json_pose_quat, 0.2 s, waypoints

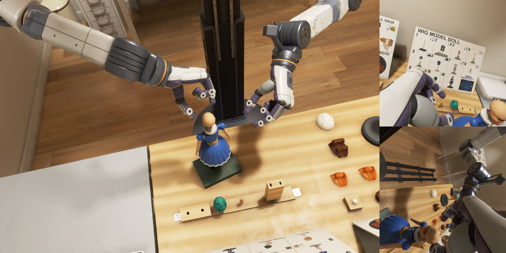R 423 -161 307, 41 24 -88, -54 84 -3, 30, tips 15 16 124, 15 77 125, 6 44 74, -10 40 66, -21 39 59. L 450 -40 254, 19 -78 -59, -97 -25 2, 17, tips 15 -24 124, 15 -69 125, 6 -44 74, -10 -40 66, -21 -39 60. Base. Camera 854 -178 861, -57 -3 -82, 16 97 -15
{"right": {"position": [0.423, -0.161, 0.307], "rotation": [0.240, -0.278, 0.929, 0.055], "gripper": 0.030, "thumb": [0.015, 0.016, 0.124], "index": [0.015, 0.077, 0.125], "middle": [0.006, 0.044, 0.074], "ring": [-0.010, 0.040, 0.066], "little": [-0.021, 0.039, 0.059]}, "left": {"position": [0.450, -0.040, 0.254], "rotation": [0.283, 0.707, -0.542, 0.354], "gripper": 0.017, "thumb": [0.015, -0.024, 0.124], "index": [0.015, -0.069, 0.125], "middle": [0.006, -0.044, 0.074], "ring": [-0.010, -0.040, 0.066], "little": [-0.021, -0.039, 0.060]}, "base": [0.000, 0.000, 0.000]}

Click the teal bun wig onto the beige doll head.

{"right": {"position": [0.419, -0.162, 0.316], "rotation": [0.239, -0.278, 0.929, 0.056], "gripper": 0.029, "thumb": [0.015, 0.015, 0.124], "index": [0.015, 0.078, 0.125]}, "left": {"thumb": [0.015, -0.025, 0.124], "index": [0.015, -0.070, 0.125], "little": [-0.021, -0.039, 0.059]}}
